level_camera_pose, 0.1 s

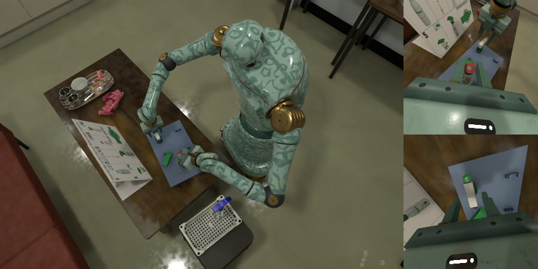R -306 1260 651, 0 100 0, 89 0 46, 50. L -153 1143 476, -69 57 44, 54 0 84, 26. Base. Camera 1866, -4 89 45, 100 4 0
R423815413500600500589500546050 L462786369431557544554500584026 B500500500

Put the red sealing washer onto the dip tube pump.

L462786369431557544554500584024
